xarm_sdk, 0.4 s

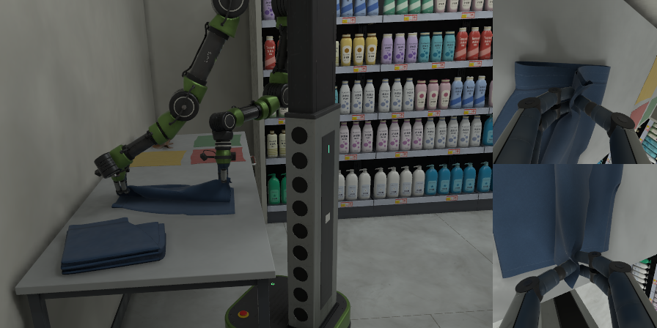R 172 194 900, 28 -32 -91, 53 -73 42, 0, tips 0 -6 141, 12 8 144, -12 9 145. L 539 361 862, 29 -45 -85, 51 -68 53, 0, tips 0 8 142, 12 -8 144, -12 -9 145. Base. Camera -764 1481 1452, 52 -80 -30, -85 -53 -4
right.set_servo_cartesian([172.4, 193.7, 899.8, 155.0, -2.2, 37.0])
right.set_gripper_position(0)
right.move_thumb(0.0, -5.8, 140.5)
right.move_index(11.5, 8.3, 144.3)
right.move_middle(-11.5, 9.2, 144.5)
left.set_servo_cartesian([539.2, 361.2, 862.0, 147.9, 1.7, 35.8])
left.set_gripper_position(0)
left.move_thumb(0.0, 7.5, 141.7)
left.move_index(11.5, -8.5, 144.1)
left.move_middle(-11.5, -8.9, 144.9)
base.move(0.0, 0.0, 0.0)

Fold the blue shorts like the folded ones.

right.set_servo_cartesian([147.3, 228.6, 856.4, 151.9, -2.1, 37.1])
right.move_thumb(0.0, 10.6, 131.2)
right.move_index(11.5, -7.5, 136.7)
right.move_middle(-11.5, -7.1, 136.8)
left.set_servo_cartesian([532.5, 370.3, 845.8, 149.4, -0.4, 36.6])
left.move_thumb(0.0, -11.9, 130.5)
left.move_index(11.5, 8.4, 136.0)
left.move_middle(-11.5, 9.0, 136.6)
base.move(0.0, 0.1, 0.0)
